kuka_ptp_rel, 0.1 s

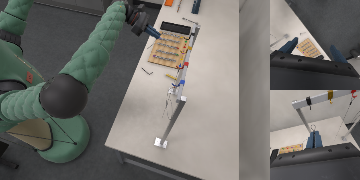R joints -41 145 58 106 66 -92 -78, 838 -255 531, 66 -58 -48, -66 -75 0, 4. L joints 131 30 -102 89 -56 100 -122, 740 85 564, 0 0 -100, 0 100 0, 110. Torso joints 610. Camera 481 -811 1079, 21 49 -85, 92 -40 0

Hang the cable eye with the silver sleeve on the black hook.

R: PTP_REL {A1 -1.58, A2 -0.75, A3 1.66, A4 -1.75, A5 -1.31, A6 -0.16, A7 -2.01}
R: GRIP(0.0)
